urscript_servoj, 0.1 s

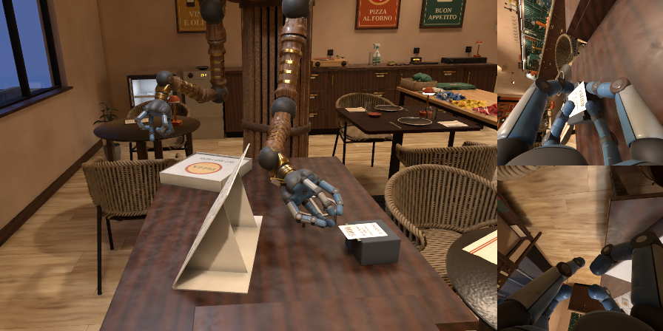R joints -28 -21 30 132 14 -86 -75, 500 -273 143, 44 8 -89, 14 98 16, 15, tips 0 0 179, 34 0 132, 0 34 132, -34 0 132. L joints 14 20 14 66 -70 -48 142, 699 733 114, 25 89 -37, 84 -40 -38, 40, tips 0 30 179, 30 0 179, 0 -29 179, -29 0 179. Torso joints 523. Base. Camera 1626 1171 624, -74 -58 -33, -61 79 -2
servoj([-0.4930, -0.3662, 0.5205, 2.3006, 0.2398, -1.5055, -1.3115]) # right
rq_move(236) # right
set_thumb([0.000, 0.000, 0.179]) # right
set_index([0.034, 0.000, 0.132]) # right
set_middle([0.000, 0.034, 0.132]) # right
set_ring([-0.034, 0.000, 0.132]) # right
servoj([0.2466, 0.3485, 0.2509, 1.1495, -1.2172, -0.8447, 2.4832]) # left
rq_move(203) # left
set_thumb([0.000, 0.030, 0.179]) # left
set_index([0.030, 0.000, 0.179]) # left
set_middle([0.000, -0.029, 0.179]) # left
set_ring([-0.029, 0.000, 0.179]) # left
set_torso([0.523])
set_base([0.000, 0.000, 0.0000])

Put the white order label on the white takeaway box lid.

set_ring([-0.034, 0.000, 0.133]) # right
servoj([0.2623, 0.4099, 0.2327, 0.9893, -1.3702, -0.8967, 2.6239]) # left
set_thumb([0.000, 0.031, 0.179]) # left
set_index([0.029, 0.000, 0.178]) # left
set_middle([0.000, -0.029, 0.178]) # left
set_ring([-0.029, 0.000, 0.178]) # left
